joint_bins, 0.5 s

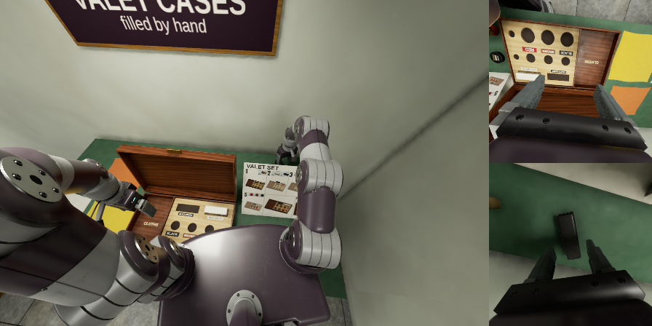R joints 15 60 18 65 0 37 -26, 536 -318 888, 0 0 -100, -19 98 0, 59. L joints 35 -8 15 134 0 38 -55, 251 320 1125, 1 1 -100, 34 94 1, 94. Torso joints 804. Base. Head -8 55. Camera 14 -10 1669, 57 -8 -82, -14 -99 0

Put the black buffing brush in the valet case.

128 131 128 126 128 126 128 160 128 128 128 128 128 128 128 255 128 128 128 128 128 128
